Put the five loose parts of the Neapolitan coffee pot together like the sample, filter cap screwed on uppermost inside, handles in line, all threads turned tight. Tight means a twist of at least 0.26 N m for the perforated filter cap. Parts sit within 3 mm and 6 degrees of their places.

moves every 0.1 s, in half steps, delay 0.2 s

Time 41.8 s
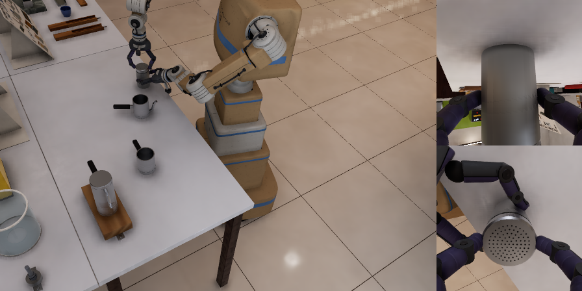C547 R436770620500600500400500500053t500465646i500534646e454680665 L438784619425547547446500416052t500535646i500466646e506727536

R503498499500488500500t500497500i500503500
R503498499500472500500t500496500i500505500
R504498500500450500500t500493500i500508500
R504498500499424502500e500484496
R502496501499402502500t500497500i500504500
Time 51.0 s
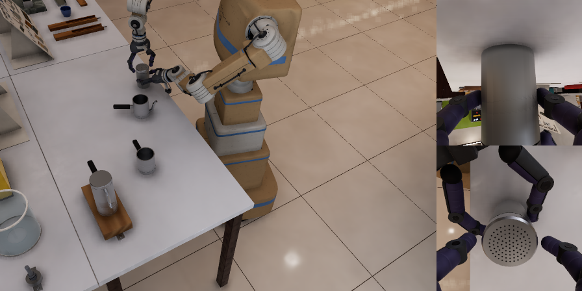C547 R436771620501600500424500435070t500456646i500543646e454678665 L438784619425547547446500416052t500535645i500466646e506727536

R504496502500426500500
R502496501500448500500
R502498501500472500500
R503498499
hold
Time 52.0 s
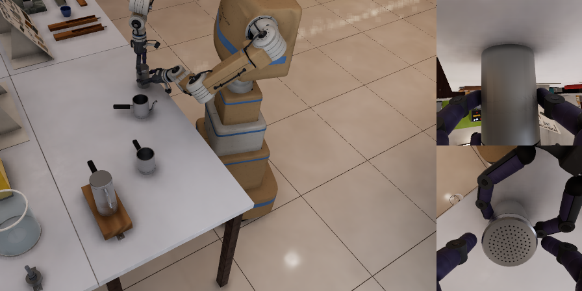C547 R436771620500600500490500401068t500457646i500542646e454674664 L438784619425547547446500416052t500535645i500466646e507727536

R504498502502514501500t500505500i500500501
R504496502500522500500t500508499i500488498e498500499
R502498501500532500500t500518496i500471492
R503498499500542500500t500527492i500457484
R503496499500554500500t500525492i500461486
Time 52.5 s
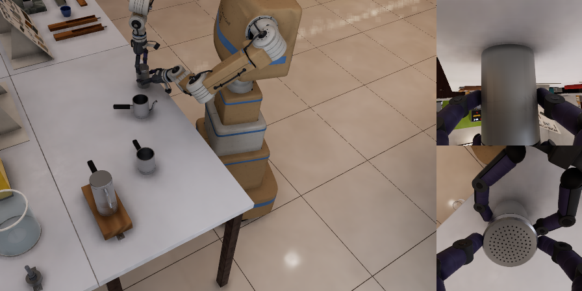C547 R437771620500600500477500403056t500464646i500537647e454675664 L438784619425547547446500416052t500535645i500466646e507727536

R502496501500562500500t500525493i500463488
R502496501500560500500t500523494i500466489
R502496501499552502500t500521495i500468491
R503496499499540502500t500520495i500470491e500502500
R502496501500530500500t500517496i500474493
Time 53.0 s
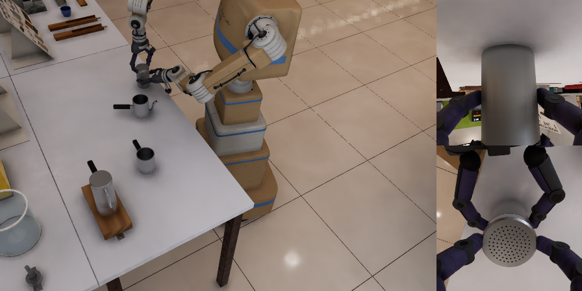C547 R436771620501600500433501426052t500465646i500534646e454678665 L438784619425547547446500416052t500535645i500466646e507727536

R503496499500516500500
hold
Ri500473493
hold
hold
R503496499500508500500
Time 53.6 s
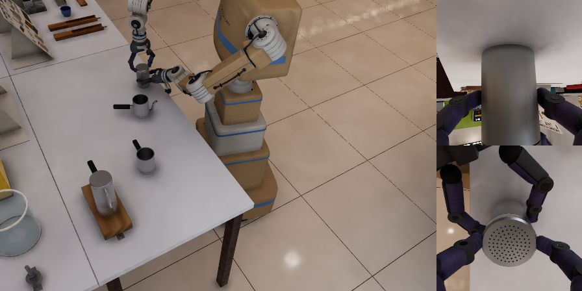C547 R437771620500600500419500442052t500465646i500534646e454679665 L438784619426547548445500416052t500535646i500466646e506727536

R503496499500516500500
R502498501500516500500
R502496501500514500500
R502496501502512501500
R503498499502510501500
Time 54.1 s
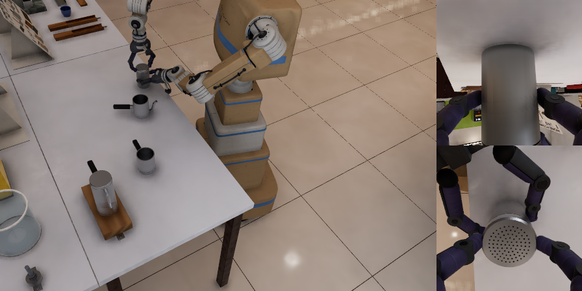C547 R437771620500600500415500448053t500465646i500534646e454679665 L438784619426547548445500416052t500535646i500466646e506727536

hold
hold
Lt500478494i500532491
L503498497t500492499i500511499
Lt500501500i500499500
L503498497t500503500i500497500
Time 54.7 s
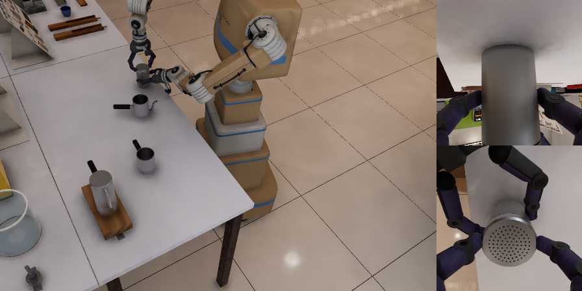C547 R437771620500600500413500451053t500465646i500535646e454680665 L438784619426547549445500416052t500535646i500466646e506727536

R502496501500504500500 L504496495t500505500i500495500
R502492501 L509492495t500517500i500483500
R502482501 L518486490t500517500i500481500
R498468499500498500500e500474496 L525480483498500499500t500512500i500486500
R487446499500490500500e504450491 L538462474492504503500
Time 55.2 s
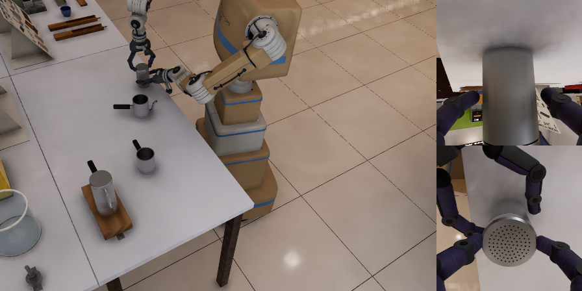C547 R436770620500600500412500453053t500465646i500535646e454679665 L439784618425547547446500416075t500547646i500455647e507727535

R474424495500480500500e507442484 L547444464481510509500i500499500
R461414493500468500500e514434474 L535438467458520514500
R454418494500460500500e519440463 L519442478439532518500
R448418494500460500500e523452454 L506446481429540520500
R452426494500466500500 L501452478427542520500
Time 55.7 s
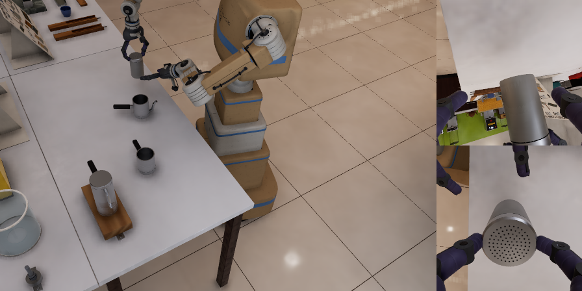C547 R429753619500600500422500437053t500465646i500535646e456666663 L448772610427552544438477425092t500554646i500446647e504719523

R466444493499480502500 L498460471426544517500
R482464496501492503500 L497470463427546515500
R493482501 L495478458428550513500
R501494503500500500500 L496484456430552510500
R504498502 L495490454430554508500
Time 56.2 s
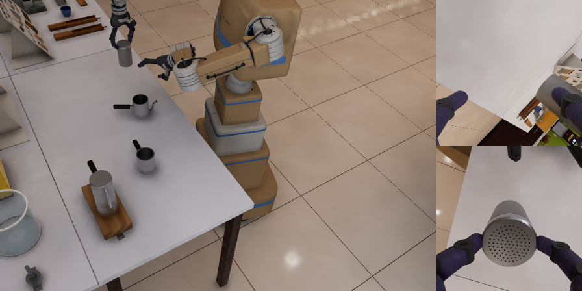C547 R419739617500600500437500422053t500465646i500535646e461657653 L449763602433566534427433486092t500555646i500446647e495702522

L495494454433554507500
L495496454435556503500
L497498454437558502500
L498498455441560499500
L497500454442562498500
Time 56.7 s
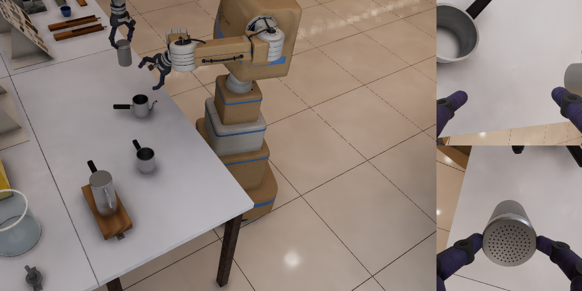C547 R419739617500600500437500422053t500465646i500535646e461657652 L447762589443579520446444563092t500555646i500446647e491684525

L497500453444562497500e498454514
L496502450448562494500
L495510445457554493500
L493518444468540494500
L493518462484520497500
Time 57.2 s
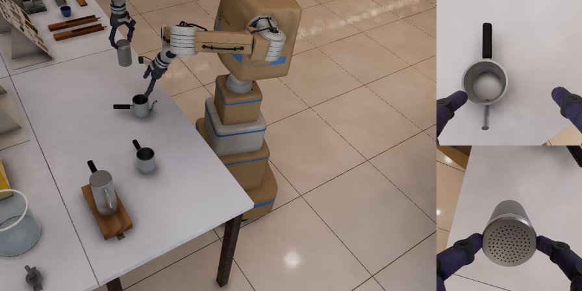C547 R419739617500600500437500422053t500465646i500535646e461657652 L446763576454588507495489599092t500555646i500446647e491671527

L495516482
L500510496
L503502499500500500500
hold
hold
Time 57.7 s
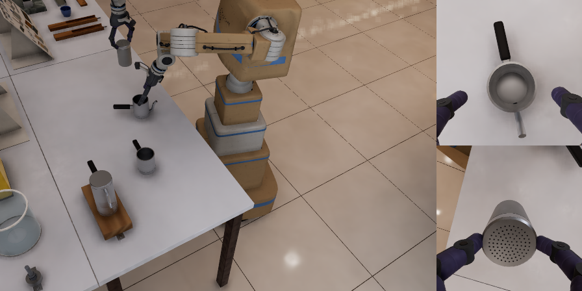C547 R419739617500600500437500422053t500465646i500535646e461657652 L444768569456590504509500600092t500555646i500446647e491672525

hold
hold
R507500503
hold
R505498504
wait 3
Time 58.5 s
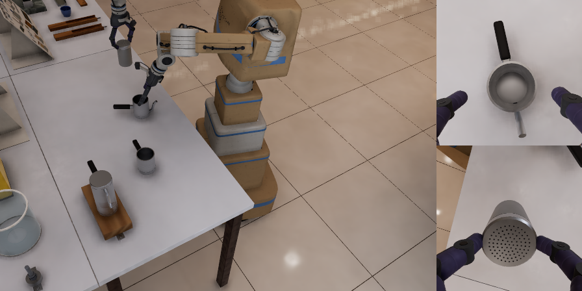C547 R419739617500600500437500422053t500465646i500535646e461657653 L444768569456590504509500600092t500555646i500446647e491672525

L499506502
L494516504
L491530505
L491542505
L494542504499500502500
